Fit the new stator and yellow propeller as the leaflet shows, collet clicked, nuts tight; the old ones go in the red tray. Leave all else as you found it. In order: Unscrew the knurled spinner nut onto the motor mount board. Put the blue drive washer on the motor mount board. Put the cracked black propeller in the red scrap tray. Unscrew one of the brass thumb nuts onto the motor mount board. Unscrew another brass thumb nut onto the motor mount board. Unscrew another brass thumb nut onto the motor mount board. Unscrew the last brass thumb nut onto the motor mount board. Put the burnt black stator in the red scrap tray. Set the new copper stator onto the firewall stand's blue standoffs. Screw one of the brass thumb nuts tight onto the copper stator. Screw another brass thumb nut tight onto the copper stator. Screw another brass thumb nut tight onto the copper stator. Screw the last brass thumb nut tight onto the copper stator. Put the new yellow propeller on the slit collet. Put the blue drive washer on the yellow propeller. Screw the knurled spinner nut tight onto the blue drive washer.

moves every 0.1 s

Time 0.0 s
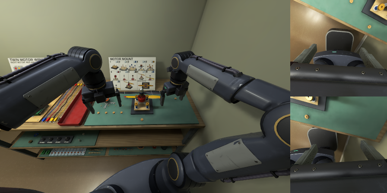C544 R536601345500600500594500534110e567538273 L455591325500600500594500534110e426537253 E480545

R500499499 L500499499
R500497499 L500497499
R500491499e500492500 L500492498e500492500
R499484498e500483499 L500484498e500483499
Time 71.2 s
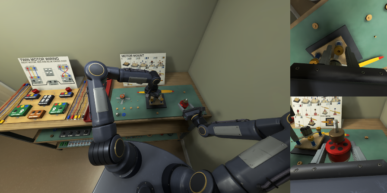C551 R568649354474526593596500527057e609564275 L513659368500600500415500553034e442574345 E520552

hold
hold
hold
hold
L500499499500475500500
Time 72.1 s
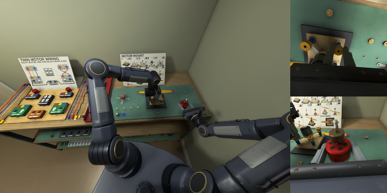C551 R568649354474526593596500527057e609564275 L513659368500600500401500486023e446569342 E520552

L499499500500440500500
L499499499500440500500e510490494
L499499499500440501500
L499499499500441501500
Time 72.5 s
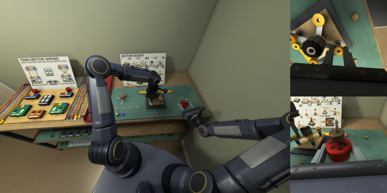C551 R568649354474526593596500527057e609564275 L513659368500600500459500409023e450564339 E520552

L498499499500441500500
L498499499500441500500
L498499499500441500500e510492494
L498499499500442500500
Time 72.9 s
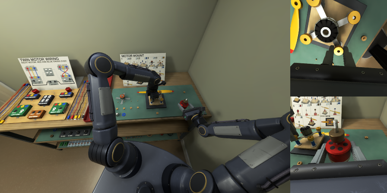C551 R568649354474526593596500527057e609564275 L513659368500600500546500411023e454559335 E520552

L499499498500441500500
L499499498499440500500
L499499498499442500500
L499499498500441500500
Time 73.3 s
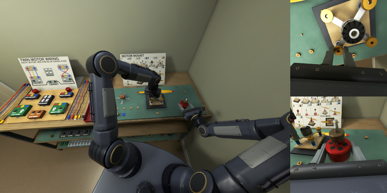C551 R568649354474526593596500527057e609564275 L513659368500600500598500481023e460555331 E520552

L499499498500441500500e512495494
L499499498500441500500
L499499498500442500500
L500499498500441500500
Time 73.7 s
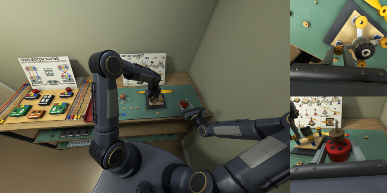C551 R568649354474526593596500527057e609564275 L513659368500600500577500564023e466552328 E520552

L500499498500441500500
L500499498500442499500
L500499498500446499500
L500499499500466500500
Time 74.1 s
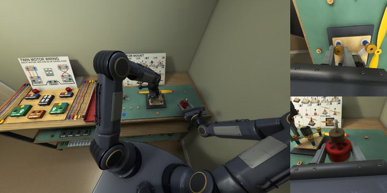C551 R568649354474526593596500527057e609564275 L513659368500600500499500600023e473549323 E520552

L500499499500489500500
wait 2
L500499499500500500510
L500499499500500500509
hold
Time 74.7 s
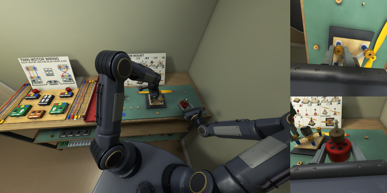C551 R568649354474526593596500527057e609564275 L513659368500600500489500599023e474549323 E520552

hold
hold
hold
L499500499500514500500e493503505
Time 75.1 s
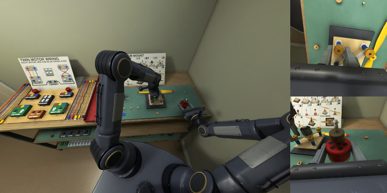C551 R568649354474526593596500527057e609564275 L513659368500600500489500599032e474549323 E520552

L499500499500537500500
L499499499500553500500
L499499499500559500500
L499499499500559500500
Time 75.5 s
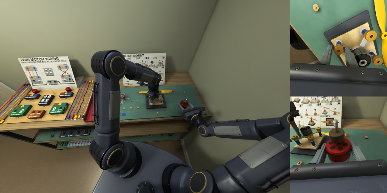C551 R568648354474526593596500527057e609563275 L513659368500600500547500588032e468551326 E520552

L499499499500558500500
L499499499500558500500
L499500499500558500500e485510512
L499500499500558500500
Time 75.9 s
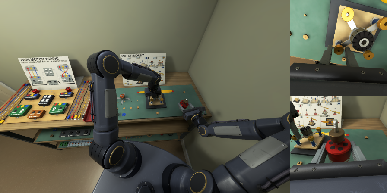C551 R568648354474526593596500527057e609563275 L513659368500600500598500519032e461554330 E520552

R499499499 L499500500500559500500
L500499499500559500500
L500499499500559500500
L499500499500559500500
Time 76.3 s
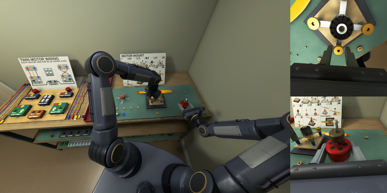C551 R568649354474526593596500527057e609564275 L513659368500600500576500435032e456557334 E520552

L499500499500559500500e488512511
L500499499500559500500
L500499499500559500500
L500500499501559500500
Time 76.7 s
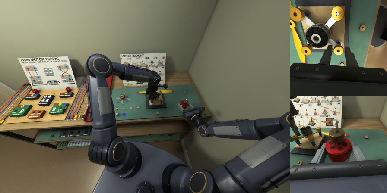C551 R568649354474526593596500527057e609564275 L513659368500600500497500400032e451562338 E520552

L499500499501559500500
L499499499500558500500e490515509
L499499499500558500500
L500500499500559500500
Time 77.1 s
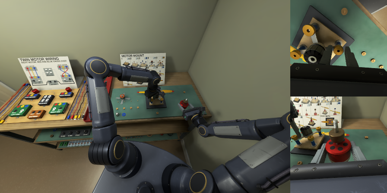C551 R568649354474526593596500527057e609564275 L513659368500600500413500450032e446567341 E520552

L500500499500558500500
L500499499500558500500e492515508
L499499499500558500500
L499499499501544500468
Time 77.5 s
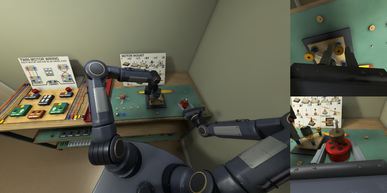C551 R568649354474526593596500527057e609564275 L513659368500600500407500536032e443573344 E520552

L500500499501521500500
L499500499500505500500
hold
hold
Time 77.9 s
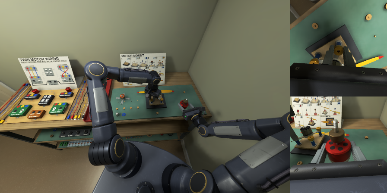C551 R568649354474526593596500527057e609564275 L513659368500600500415500553023e442574345 E520552

hold
L500499499500487500500
L500499499500463500500
L499499499500446500500e506491496
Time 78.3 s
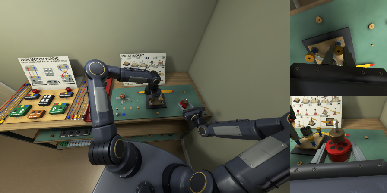C551 R568649354474526593596500527057e609564275 L513659368500600500402500519023e444572344 E520552

L499499499500441500500
L499499499500442500500
L499499499500442500500
L499499499500442500500
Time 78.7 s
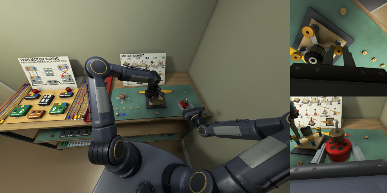C551 R568649354474526593596500527057e609564275 L513659368500600500417500444023e447567341 E520552

L499499499500442500500e508490494
L499499499500442500500
L499499499500441500500
L499499499500441500500
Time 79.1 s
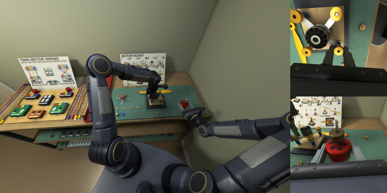C551 R568649354474526593596500527057e609564275 L513659368500600500503500400023e452562338 E520552

L499499499500442500500
L499499499500441500500e510492494
L499499499500441500500
L499499498500441500500
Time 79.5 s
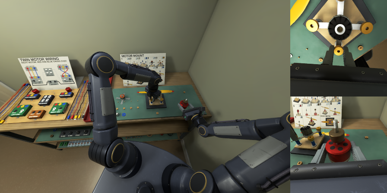C551 R568649354474526593596500527057e609564275 L513659368500600500580500440023e456557334 E520552

L499499498500440500500
L499499498500441500500
L499499498500442500500e511494493
L499499498500441500500
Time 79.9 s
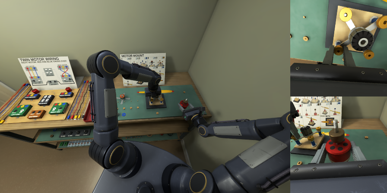C551 R568649354474526593596500527057e609564275 L513659368500600500599500515023e462554330 E520552

L499499498500442500500
L499499498500442500500
L500499498500440500500
L500499498500442500500
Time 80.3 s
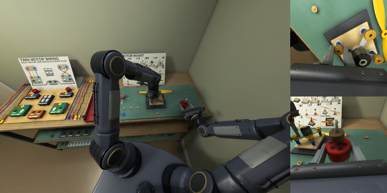C551 R568649354474526593596500527057e609564275 L513659368500600500550500586023e468551326 E520552

L500499498500442500500e514496493
L500499499500456500500
L500499499500478500500
hold
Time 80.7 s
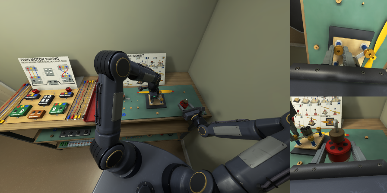C551 R568649354474526593596500527057e609564275 L513659368500600500489500599023e473549324 E520552

hold
L500499499500500500510
L500499499500500500509
hold
hold
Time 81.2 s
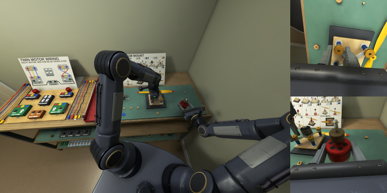C551 R568649354474526593596500527057e609564275 L513659368500600500489500599032e473549324 E520552

L499499499500505500500
L499499499500525500500
L498500499500547500500
L498500499500557500500
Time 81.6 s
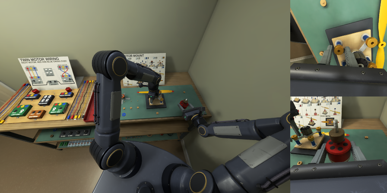C551 R568649354474526593596500527057e609564275 L513659368500600500527500596032e470550325 E520552

L499499499500558500500
L500499499500559500500
L499499500500558500500e484509511
L499499499500558500500
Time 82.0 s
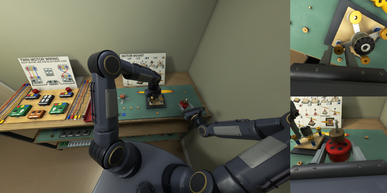C551 R568649354474526593596500527057e609564275 L513659368500600500596500528032e463553329 E520552

L499500499500557500500
L500500499500557500500
L499500499500558500500
L499499499500559500500
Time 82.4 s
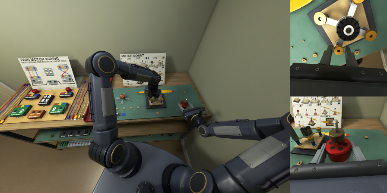C551 R568649354474526593596500527057e609564275 L513659368500600500583500444032e458556333 E520552

L499499499500558500500e487512511
L500500499500559500500
L499500499500558500500
L500499499500559500500
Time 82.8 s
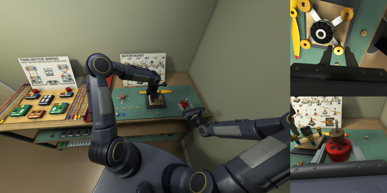C551 R568649354474526593596500527057e609564275 L513659368500600500518500402032e452560336 E520552

L500499499500558501500
L499499499500558500500e490514509
L499500499500558500500
L499500499500559500500
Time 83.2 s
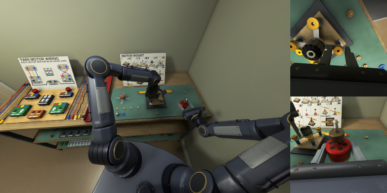C551 R568648354474526593596500527057e609563275 L513658368500600500427500431032e448565340 E520552

L500499499500559500500
L500499499500559500500e491514509
L500499499500559500500
L499500499500558500500
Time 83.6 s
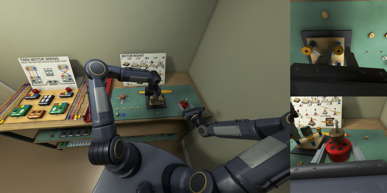C551 R568649354474526593596500527057e609564275 L513659368499600500401499514032e444571343 E520552

L499500499500555499469
L499500499500534499500
L500499499500512500500
L500499499
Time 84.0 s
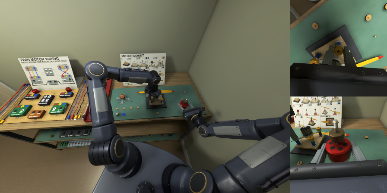C551 R568649354474526593596500527057e609564275 L513659368500600500415500553025e443574345 E520552

hold
hold
L500499500501496500500
L500499499501475500500e502498499
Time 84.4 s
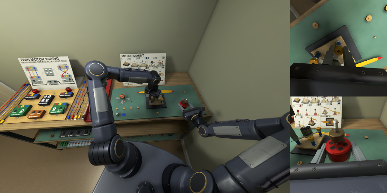C551 R568649354474526593596500527057e609564275 L513659368500600500411500546023e443574345 E520552

L500499499500453500500
L499499500500444500500
L499499500500441500500
L499499500500441500500
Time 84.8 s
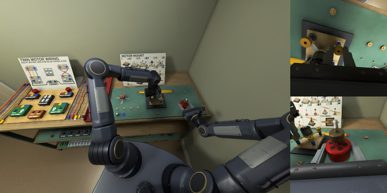C551 R568649354474526593596500527057e609564275 L513659368500600500407500463023e445569342 E520552

L499499500500441500500e508490494
L499499499500442500500
L499499499500441500500
L499499499500441500500
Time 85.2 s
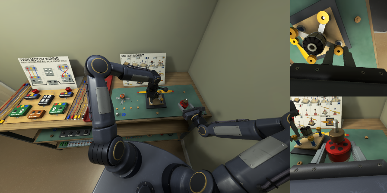C551 R568648354474526593596500527057e609563275 L513658368500600500460500408023e450563339 E520552

L498499499500442500500
L498499499500441500500e510491494
L498499499500441500500
L498499499500440500500
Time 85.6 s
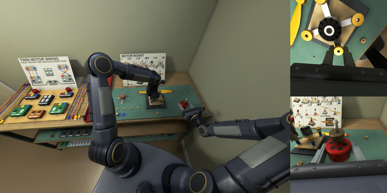C551 R568649354474526593596500527057e609564275 L513659368500600500546500411023e454559335 E520552

L499499498500441500500
L499499498500442500500
L499499498500442500500e511494494
L499499498499442500500
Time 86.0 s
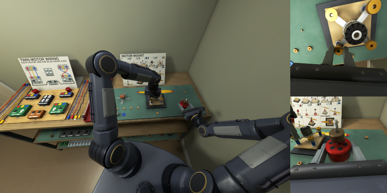C551 R568649354474526593596500527057e609564275 L513659368500600500600500492023e459555332 E520552

L499499498499441500500
L499499498500441500500
L499499498500442500500
L500499498500442500500
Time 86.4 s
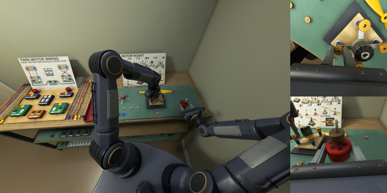C551 R568649354474526593596500527057e609564275 L513659368500600500568500573023e465551328 E520552

L500499498500443500500e513496493
L500499498500442500500
L500499498500446500500
L500499499500466500500
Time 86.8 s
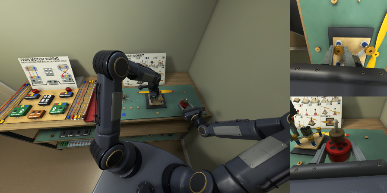C551 R568649354474526593596500527057e609564275 L513658368500600500493500600023e472549324 E520552

hold
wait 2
L500499499500500500510
L500499499500500500509
hold
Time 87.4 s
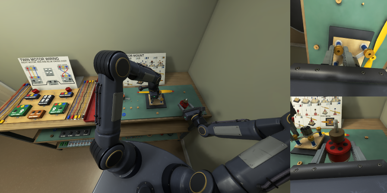C551 R568649354474526593596500527057e609564275 L513658368500600500489500599023e473549323 E520552

hold
hold
hold
L499500499500513500500
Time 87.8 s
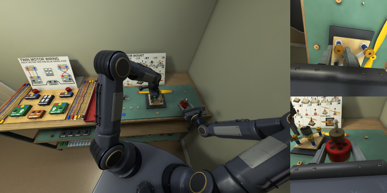C551 R568649354474526593596500527057e609564275 L513658368500600500492500600032e472549323 E520552

L499500499500537500500
L499499499500553500500
L499499499500559500500
L499499499500558500500e483507512
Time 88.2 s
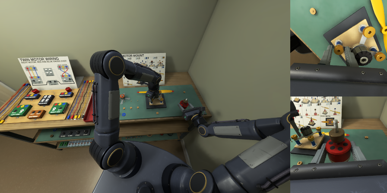C551 R568649354474526593596500527057e609564275 L513658368499600500565500576032e468551326 E520552

L499499499500558500500
L499500499500559500500
L500500499500559500500
L499499499500559500500
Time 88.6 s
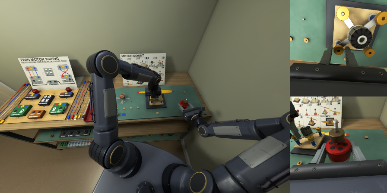C551 R568649354474526593596500527057e609564275 L513659368500600501600500496032e461554330 E520552

L499499499500560500500
L499500499500558500500
L500500499500559500500e487513511
L500500499500558500500
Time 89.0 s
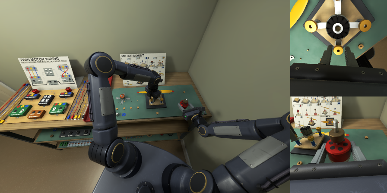C551 R568649354474526593596500527057e609564275 L513658368500600500560500420032e455557334 E520552

L499499500500559500500
L499499499500559501500
L499500499500559501500
L500500499500559500500e489513510
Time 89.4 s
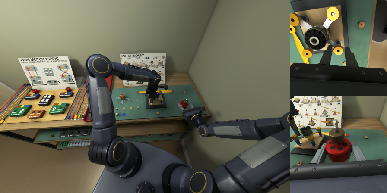C551 R568648354474526593596500527057e609563275 L513658368500600500485500401032e451562338 E520552

L500499499500558500500
L499499499500560500500
L500499500500558500500
L499500499500558500500e491515508
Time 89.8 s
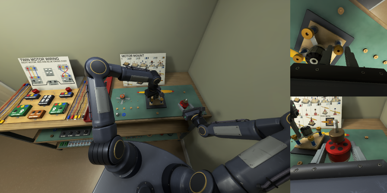C551 R568649354474526593596500527057e609564275 L513659368499600500413499450032e447567341 E520552

L499500499500558499500
L499499499500559500500
L500499499500559500500
L500500499500546500469e494513507
